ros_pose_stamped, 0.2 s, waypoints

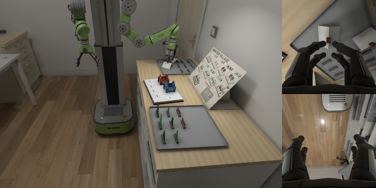R 367 -125 1006, 0 0 -100, 0 100 0, 126, tips 18 -74 147, 18 74 147, -18 74 147, -18 -74 147. L 160 563 951, 0 0 -100, -78 63 0, 15, tips 19 15 146, 18 -16 147, -18 -15 147, -18 15 146. Base. Camera 1531 128 1524, -82 10 -57, 11 99 3
right_pose: {position: {x: 0.3666, y: -0.1248, z: 1.0063}, orientation: {x: 0.000, y: -1.000, z: 0.000, w: 0.001}}
right_gripper: {position: 0.1261}
right_thumb: {thumb_x: 0.0184, thumb_y: -0.0738, thumb_z: 0.1467}
right_index: {index_x: 0.0184, index_y: 0.0736, index_z: 0.1467}
right_middle: {middle_x: -0.0184, middle_y: 0.0736, middle_z: 0.1467}
right_ring: {ring_x: -0.0184, ring_y: -0.0736, ring_z: 0.1467}
left_pose: {position: {x: 0.1601, y: 0.5628, z: 0.9511}, orientation: {x: -0.430, y: 0.903, z: -0.002, w: 0.001}}
left_gripper: {position: 0.0150}
left_thumb: {thumb_x: 0.0186, thumb_y: 0.0154, thumb_z: 0.1463}
left_index: {index_x: 0.0184, index_y: -0.0155, index_z: 0.1467}
left_middle: {middle_x: -0.0184, middle_y: -0.0154, middle_z: 0.1465}
left_ring: {ring_x: -0.0184, ring_y: 0.0149, ring_z: 0.1463}
base: {forward: 0.0000, left: 0.0000, turn_left: 0.000}

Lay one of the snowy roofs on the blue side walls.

right_pose: {position: {x: 0.3668, y: -0.1248, z: 1.0063}, orientation: {x: 0.000, y: -1.000, z: 0.000, w: 0.001}}
left_pose: {position: {x: 0.1608, y: 0.5621, z: 0.9344}, orientation: {x: -0.426, y: 0.905, z: -0.002, w: 0.001}}
left_gripper: {position: 0.0246}
left_thumb: {thumb_x: 0.0185, thumb_y: 0.0224, thumb_z: 0.1463}
left_index: {index_x: 0.0184, index_y: -0.0215, index_z: 0.1467}
left_middle: {middle_x: -0.0184, middle_y: -0.0224, middle_z: 0.1465}
left_ring: {ring_x: -0.0184, ring_y: 0.0219, ring_z: 0.1463}
